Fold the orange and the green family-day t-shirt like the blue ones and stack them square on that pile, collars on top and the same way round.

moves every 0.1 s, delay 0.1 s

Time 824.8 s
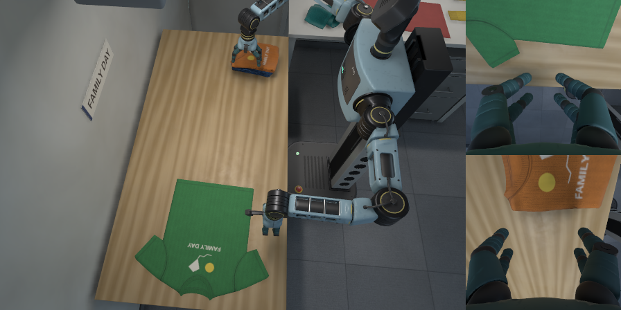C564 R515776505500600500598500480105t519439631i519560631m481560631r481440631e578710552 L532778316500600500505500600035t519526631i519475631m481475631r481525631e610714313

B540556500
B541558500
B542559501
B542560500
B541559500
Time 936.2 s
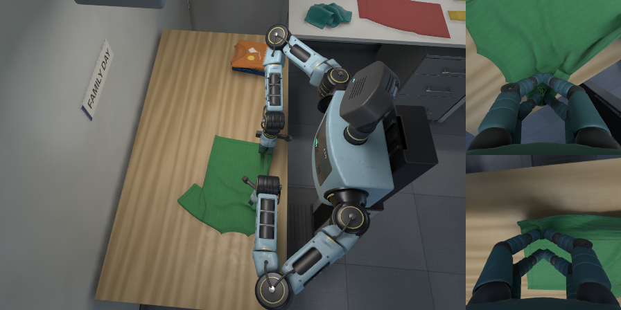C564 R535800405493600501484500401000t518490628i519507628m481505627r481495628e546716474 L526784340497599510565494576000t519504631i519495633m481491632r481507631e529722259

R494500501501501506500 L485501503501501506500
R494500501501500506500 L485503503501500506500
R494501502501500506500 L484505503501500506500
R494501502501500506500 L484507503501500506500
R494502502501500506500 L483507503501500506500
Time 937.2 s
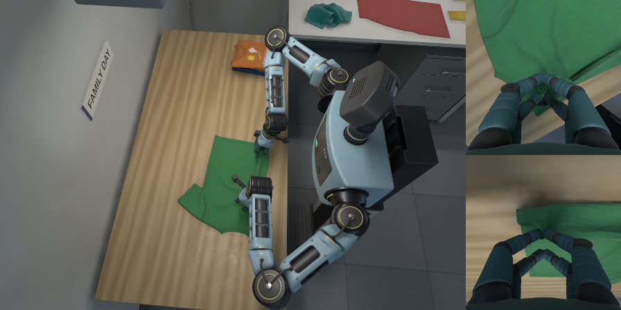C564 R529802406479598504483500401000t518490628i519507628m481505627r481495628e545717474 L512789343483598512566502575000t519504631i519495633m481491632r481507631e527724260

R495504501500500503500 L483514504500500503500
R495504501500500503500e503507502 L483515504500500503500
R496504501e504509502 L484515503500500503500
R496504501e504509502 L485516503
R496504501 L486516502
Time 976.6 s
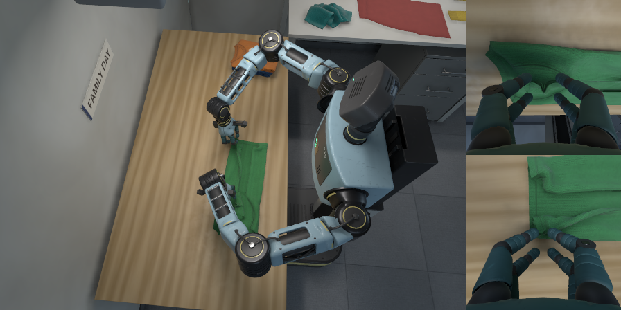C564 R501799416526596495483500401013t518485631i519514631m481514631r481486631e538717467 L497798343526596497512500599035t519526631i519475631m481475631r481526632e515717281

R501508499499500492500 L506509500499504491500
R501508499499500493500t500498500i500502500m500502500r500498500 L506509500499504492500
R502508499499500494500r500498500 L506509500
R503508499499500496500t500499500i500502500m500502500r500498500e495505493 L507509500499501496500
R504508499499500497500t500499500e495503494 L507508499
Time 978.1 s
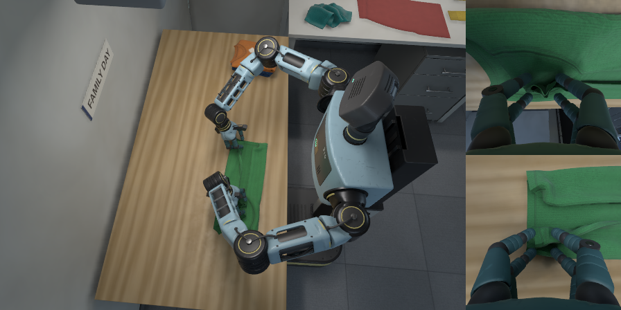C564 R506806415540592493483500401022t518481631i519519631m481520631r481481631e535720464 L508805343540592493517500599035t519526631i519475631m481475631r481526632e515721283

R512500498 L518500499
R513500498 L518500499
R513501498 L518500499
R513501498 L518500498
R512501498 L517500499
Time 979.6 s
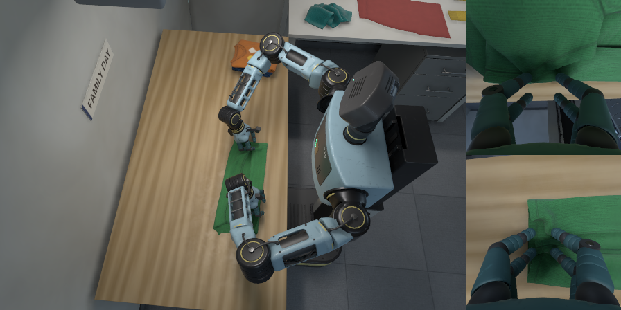C564 R520807413540592493483500401022t518481631i519519631m481520631r481481631e541721470 L527806342540592493517500599035t519526631i519475631m481475631r481526632e517721278

R507496498500500501500 L509496499500500501500
R506492498500500502500 L508493499500500502500
R505489499 L506491500
R505487499501500503500 L506489500501500502500
R504486499501500503500 L505488500501500503500
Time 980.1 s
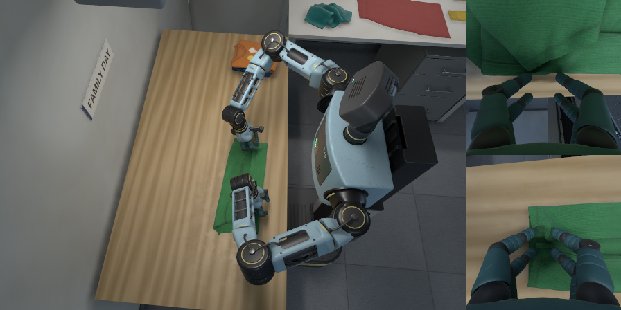C564 R522805413538592493483500401022t518481631i519519631m481520631r481481631e542720471 L530804342538592493517500599035t519526631i519475631m481475631r481526632e517720277

R503486499501500504500 L504487499501500505500
R503485500501500505500e506490506 L502486499501500506500
R502484501501500506500e507488507 L502486499501500506500
R502483501501500507500 L502484499501500506500e501486496
R502483500501500507500 L502484499501500506500
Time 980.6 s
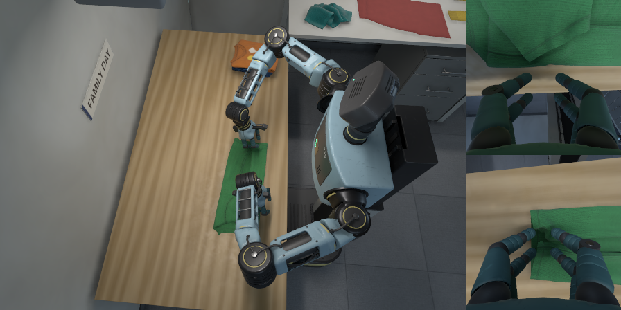C564 R523800413533594495483500401022t518481631i519519631m481520631r481481631e545716474 L531799342532594495517500599035t519526631i519475631m481475631r481526632e518716275

R502487500
hold
L501497500500500501500
L501499500
hold
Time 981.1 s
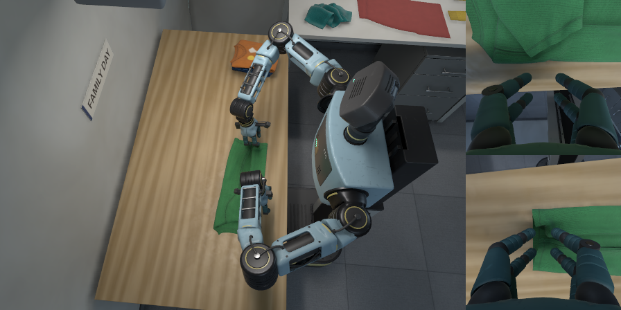C564 R524795413527596495483500401022t518481631i519519631m481520631r481481631e547714476 L531795341527596495517500599035t519526631i519475631m481475631r481526632e519713273

hold
B498497500
B492487500
B483474500
B475462500
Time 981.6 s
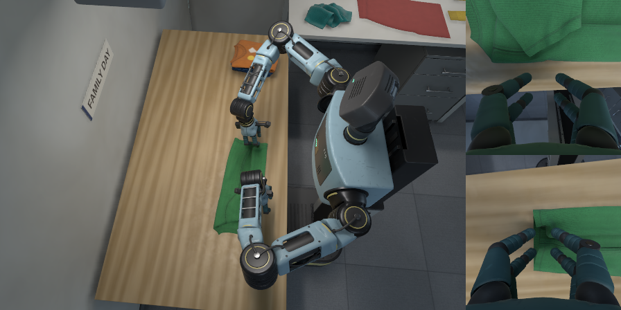C564 R524795414527596496483501401022t518481631i519519631m481520631r481481631e548714477 L532795343527596496517500599035t519526631i519475631m481475631r481526632e520713275

B470454500
B468451500
B469453500
B474460500
B481470500
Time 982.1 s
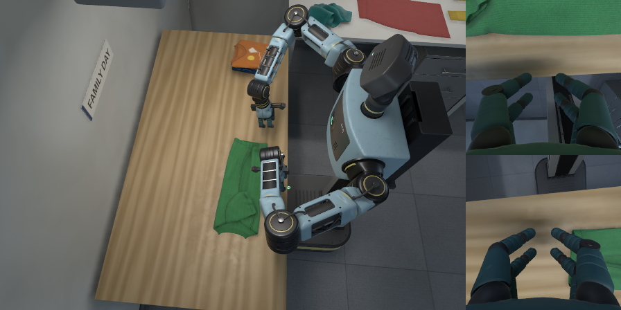C564 R542795438527596495483500401022t518481631i519519631m481520631r481481631e565714499 L550795366527596495517500599035t519526631i519475631m481475631r481526632e536713297

B489483500
hold
hold
hold
hold
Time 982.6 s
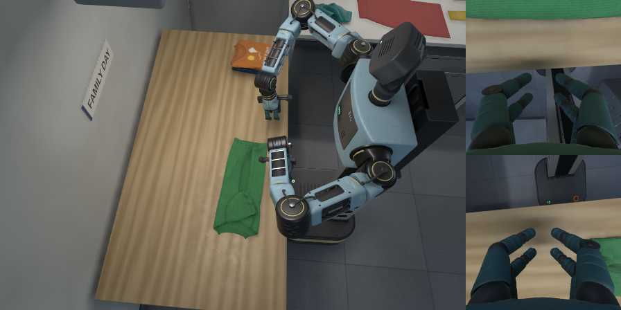C564 R547795445527596495483500401022t518481631i519519631m481520631r481481631e570714507 L555795373527596495517500599035t519526631i519475631m481475631r481526632e542713305

hold
hold
hold
hold
R501498501500500501500t500499500i500501500m500501500r500499500 L496500502500500502500
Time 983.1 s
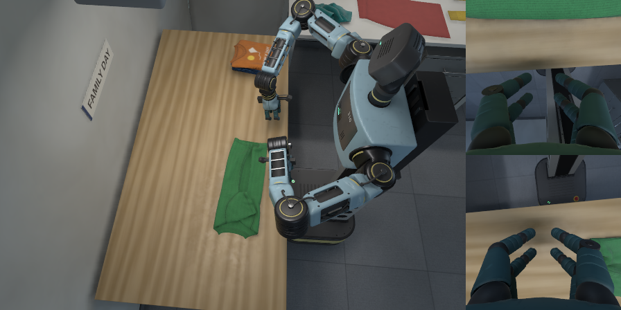C564 R547795445527596495483500401022t518481631i519519631m481520631r481481631e571714507 L555795373527596495517500599035t519526631i519475631m481475631r481526632e542713305

R501496505499500502500t500498500i500502500r500498500 L492500507501500503500
R501494508499500504500 L488499511501500505500
R501493510498501505500t500498500i500502500m500502500r500498500 L485499514501500506500
R501492511498501505500 L482500517501500507500
R501492512498501505500t500498500i500502500m500503500r500498500 L479500519502500508500
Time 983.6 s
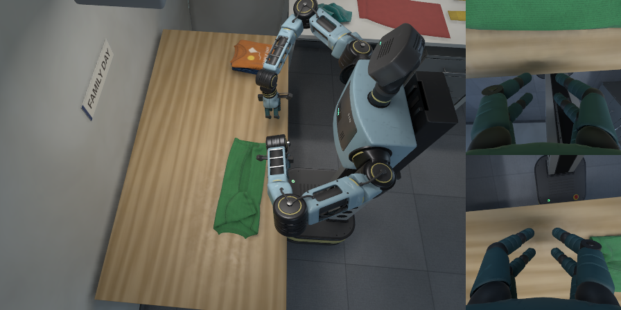C564 R547794447524597494483498401026t518479631i519521631m481521631r481479631e574713509 L552795376523597496517500599035t519526631i519475631m481475631r481526632e541712308

R501491513498500506500m500502500 L478501522502500508500
R501491514498500506500t500498500i500502500m500502500r500498500 L477501523502500509500
R501490515497500506500 L476501525502500509500
R501490515497500506500t500498500i500502500m500502500r500498500 L476501527502500510500
R501489515497501507500i500502500r500498500 L475501528502500510500
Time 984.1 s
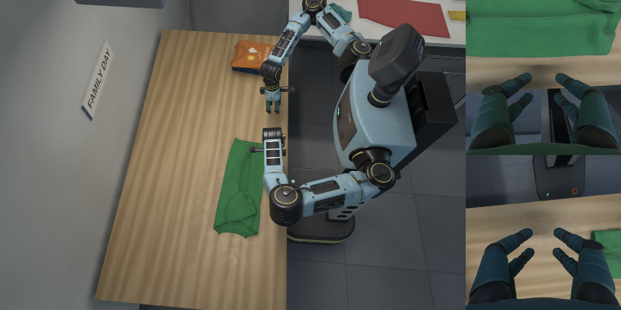C564 R547791452516598491483494402031t518476631i519524631m481524631r481477631e583713515 L542795385513599498517500599035t519526631i519475631m481475631r481526632e538712315

R502490514498501507500t500498500i500503500m500503500r500497500 L475502529502500510500
R502490514498501507500 L475503530502500508500
R501490514498500507500t500498500i500502500m500502500r500498500 L476505530
R501490514498500506500 L477508530501500504500
R501490513498500506500t500498500i500502500m500502500r500498500 L479512529
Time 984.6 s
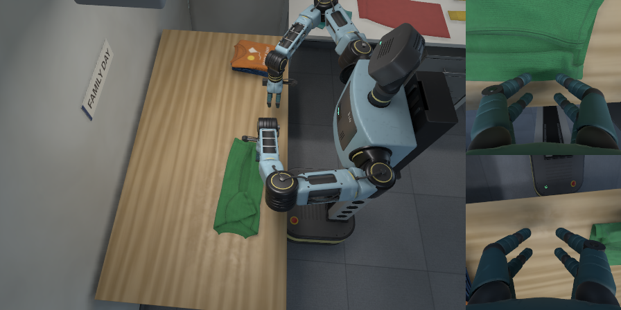C564 R547787458507599487483488402036t518474631i519527631m481526631r481473631e595714519 L532797397502600500517500599035t519526631i519475631m481475631r481526632e536714326

R501491512498501505500 L480514528
R501492511498501505500t500498500 L482515527
R501493510498501504500 L484514524
R501494508499500504500 L487513521
L491509514
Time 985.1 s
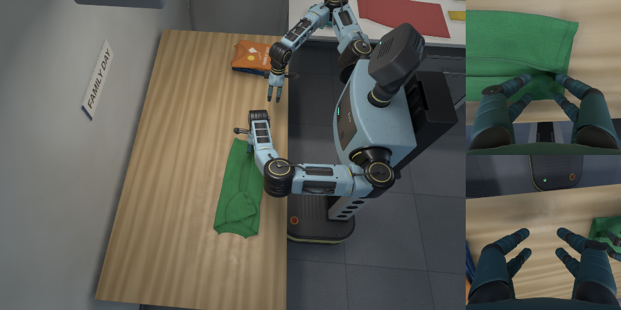C564 R547783463499599484483484403041t518471631i519528631m481528631r481472631e605715520 L523802408500600499517500599035t519526631i519475631m481475631r481526632e536719338

R501497502
hold
hold
hold
L501502499
L501505499
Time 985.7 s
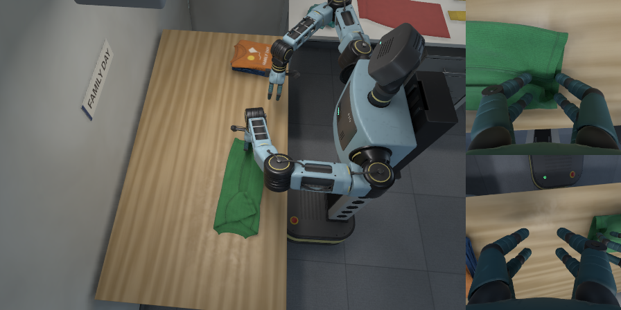C564 R547782465497599483484483403041t518471631i519528631m481528631r481472631e607715521 L521804412500600500517500599035t519526631i519475631m481475631r481526632e536721342

L501509499
L501512499
L501513499
L501513499
L501512499
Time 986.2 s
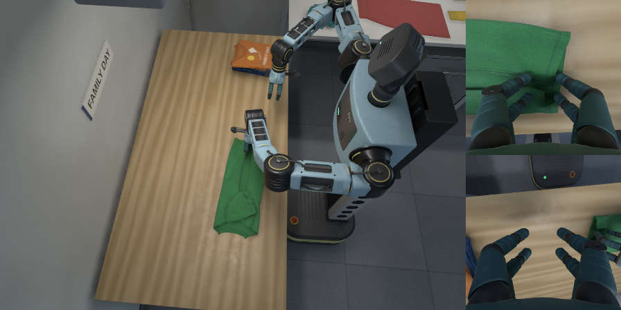C564 R547782465497599483483483403041t518471631i519528631m481528631r481472631e607715521 L521808412500600500517500599035t519526631i519475631m481475631r481526632e537723343

L501510499
L501507499
Li500501500m500501500r500498499
Lt500493499i500511498m500511498r500488497
L500503498t500486496i500521493m500521493r500478492
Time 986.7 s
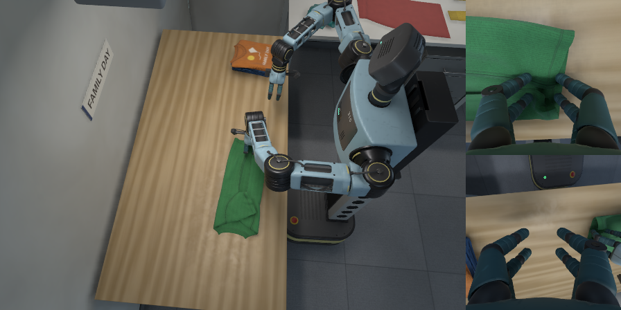C564 R547782465497599483484483403041t518471631i519528631m481528631r481472631e607715521 L521811412499600500517500599035t519526631i519475631m481475631r481526631e537725344

L500503497t500478491i500533485m500533485r500467485
Lt500477490i500534482m500534482r500467482
L501500497t500486495i500520490m500521490r500480491
L501500497t500490497i500513495m500516493r500485494
L501500496t500491498i500512496m500515494r500486495
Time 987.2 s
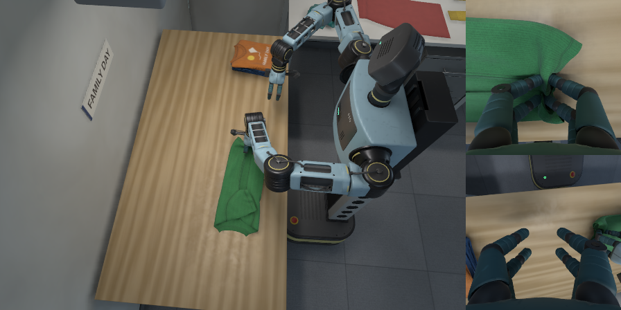C564 R547782465497599483483483403041t518471631i519528631m481528631r481472631e607715521 L521812411500600500517500599002t519512627i519494626m481491627r481508626e537725343

Lt500489496i500515493m500518492r500484492
L500501496r500484492
Lt500486494i500518490m500521489r500480489
L500501496t500483492i500522487m500525485r500476486
Lt500481491i500524485m500527483r500473484
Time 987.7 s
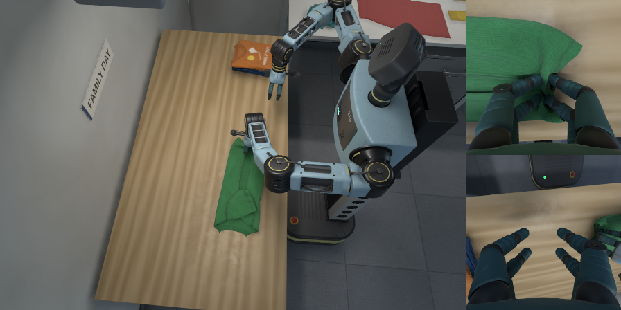C564 R547782465497599483483483403041t518471631i519528631m481528631r481472631e607715521 L521811411500600500517500599002t519512628i519493627m481491628r481508628e537725342

L501501496t500481490i500526483m500529481r500472482
L501501496t500480490
hold
L500501496
hold
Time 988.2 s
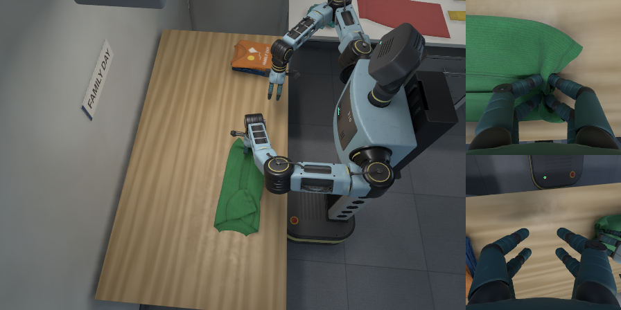C564 R547782465497599483483483403041t518471631i519528631m481528631r481472631e607715521 L521811410500600500517500599002t519511628i519494627m481491628r481508628e537725342

L500501496
hold
hold
hold
hold
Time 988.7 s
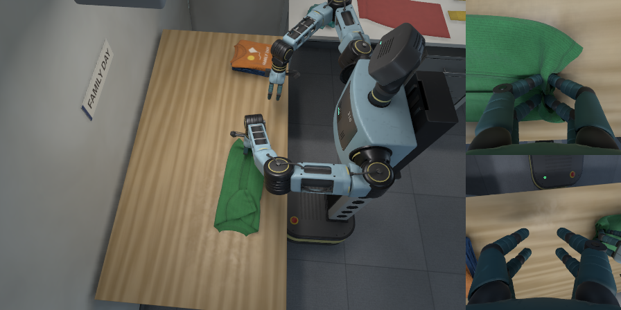C564 R547782465497599483483483403041t518471631i519528631m481528631r481472631e607715521 L521811409500600500517500599002t519511628i519493627m481491628r481508628e537725341

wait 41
L501500498
L501496498501500500500
L501490497502500499500
L500485496r500472482
L500481496503500499500
L500479495503500500500
L500478494503500500500m500530481
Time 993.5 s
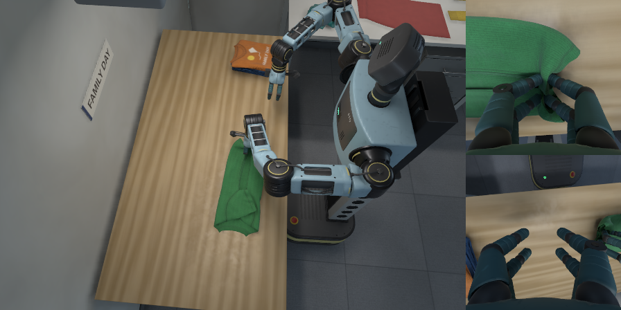C564 R547782465497599483483483403041t518471631i519528631m481528631r481472631e607715521 L520808408500600502517498599002t519511628i519493627m481491628r481508628e536723338

L500478491504500499500i500527482e498486485
L499477489505500499500r500471481
L499477487505500499500m500530480
L498476486505500499500
L498476483505500499500t500480489
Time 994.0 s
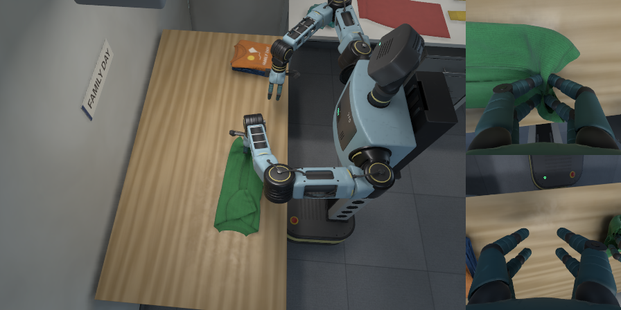C564 R547782465497599483483483403041t518471631i519528631m481528631r481472631e608716521 L520799405501600508517492598002t519511629i519494627m481491629r481508628e536717331

L498476480506500499500
L498476478506500499500
L497477475506500498500
L497479473506500498500
L496480472507500498500
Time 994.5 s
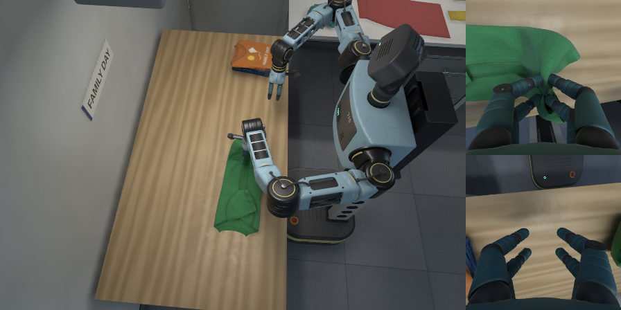C564 R547782465497599483483483403041t518471631i519528631m481528631r481472631e608716521 L519790398502599516517484597001t518511629i519494627m481491629r481508628e537713319

L496481470508500499500
L495483468508500499500
L496486467507500499500
L496488467507500498500
L495491466507501498500
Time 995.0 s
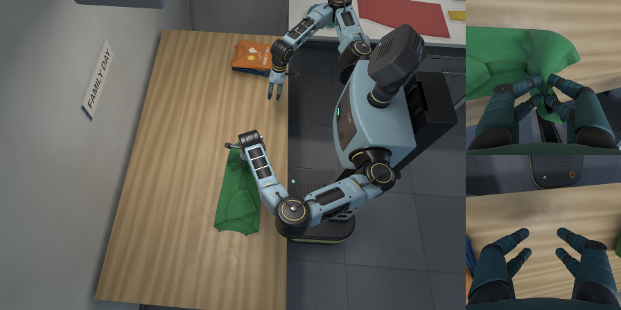C564 R547782465497599483483483403041t518471631i519528631m481528631r481472631e608716521 L517782387504597526516474595001t518512629i519494627m481491629r481508628e543712303

L495494465508501498500
L495496464508500499500
L495497464508500499500
L495498465508500499500e522503474
L495500466508500499500
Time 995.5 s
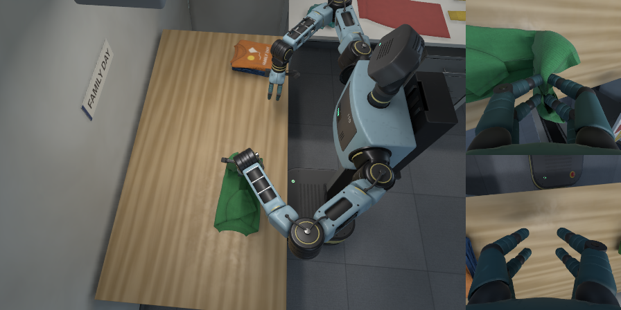C564 R547782465497599483483483403041t518471631i519528631m481528631r481472631e608716521 L514780373506593536516464592001t518512629i519494627m481491629r481508628e552714290

L495502468508500498500t500479489
L496504468508500498500
L496506469508500498500
L496507470509500499500
L496509470509500499500
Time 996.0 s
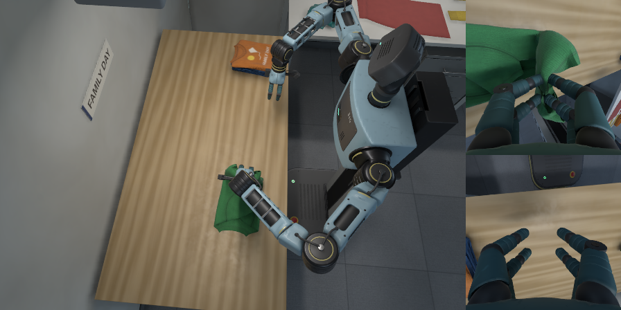C564 R547782465497599483483483403041t518471631i519528631m481528631r481472631e608715521 L512781361508588546515453587001t518512629i519494627m481491628r481508628e560716281

L496512471509500499500r500470480
L496514471509500498500i500526483
L496515472509500499500
L496516472508500499500
L497518473508500499500
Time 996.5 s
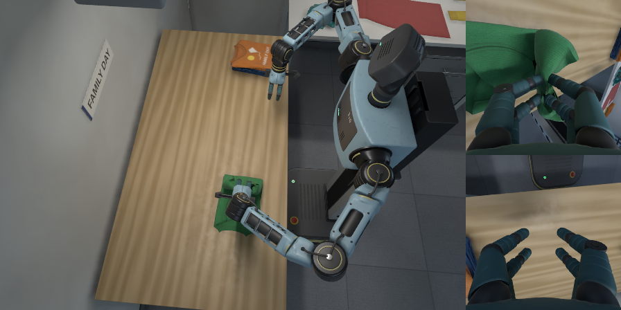C564 R547782465497599483483483403041t518471631i519528631m481528631r481472631e608715521 L510785350510582557514442580001t518512629i519495627m481491628r481508629e566720277

L497519474508500499500
L497520475509500498500
L497520477509500499500
L497520478509500499500
L497519480508500499500
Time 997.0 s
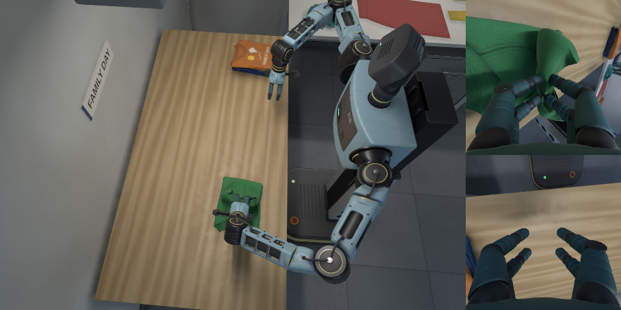C564 R547782465497599483483483403041t518471631i519528631m481528631r481472631e608715521 L509793340512574566513433573001t518512629i519495627m481492628r481508629e569724276

L497518482508500499500
L498518483507499499500
L499517485507500499500
L500512489505500499500
L500506494
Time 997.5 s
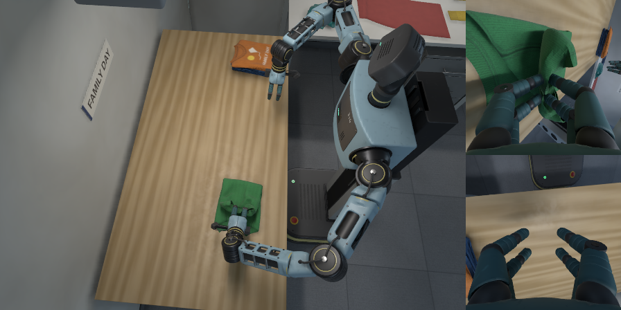C564 R547782465497599483483483403041t518471631i519528631m481528631r481472631e608715521 L507800333513566574511425565001t518512629i519495627m481492628r481508629e568729278

hold
hold
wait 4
L500499501
hold
hold
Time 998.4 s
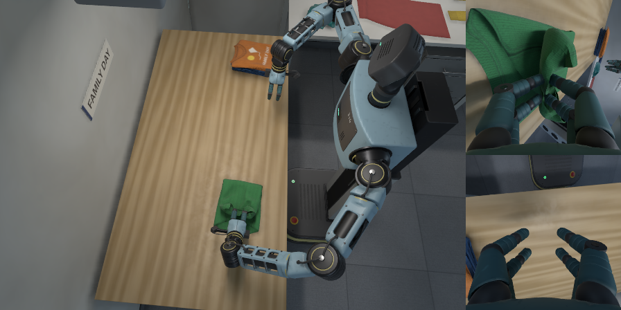C564 R547782465497599483483483403041t518471631i519528631m481528631r481472631e608715521 L507802331513564576511423563001t518512629i519495627m481492628r481508629e567730279

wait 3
Lt500482491i500521488m500525485r500475484
Lt500485493i500517491m500521488r500478488
L501500499t500486494i500515492m500518490r500481489
Lt500494498i500504499m500508497r500492496
L501500498t500506501i500489503m500492501r500508501
L501499497t500510502i500484504m500487503r500513502
L500498495t500512502i500481504m500483503r500516503
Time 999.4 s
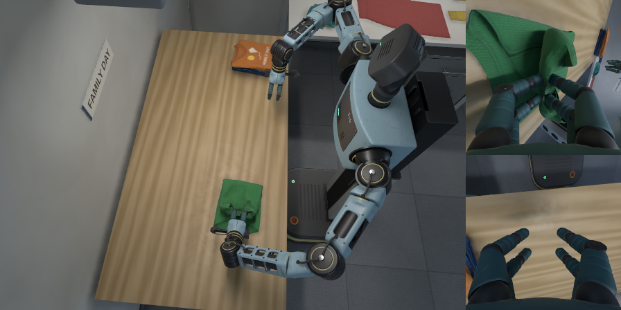C564 R547782465497599483483483403041t518471631i519528631m481528631r481472631e608715521 L507802331513564576511423563004t518513630i519493628m481491629r481509629e567730279

L500497493499500500500t500508501i500488502m500489502r500511502
L499495492497500501500m500494500
L499493491
L500491491496500501500t500501500i500498500m500498500r500502500
L500490492495500501500
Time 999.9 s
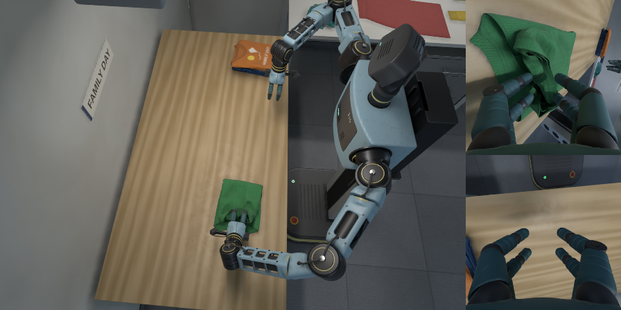C564 R547782465497599483483483403041t518471631i519528631m481528631r481472631e608715521 L507801328513566574511425565032t518524631i519476631m481476631r481524631e567729278

L500489492493500501500i500499500
L499486493490500502500e503485495
L499484493488500502500
L499482494486500503500
L499481496485500503500
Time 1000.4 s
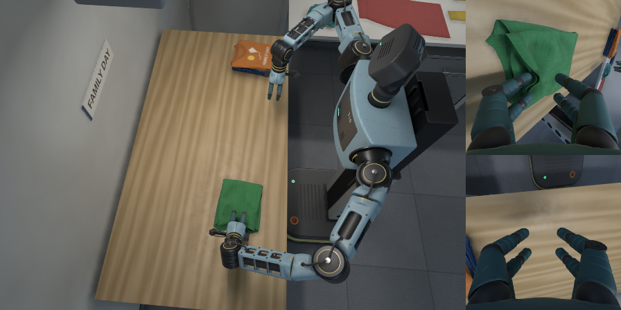C564 R547782465497599483483483403041t518471631i519528631m481528631r481472631e607715521 L506796325511573567513432572034t518525631i519475631m481475631r481525631e569725276

L500481498484500503500
L500480502483500503500
L501480506481500503500
L502481509480500503500
L502482512480500503500
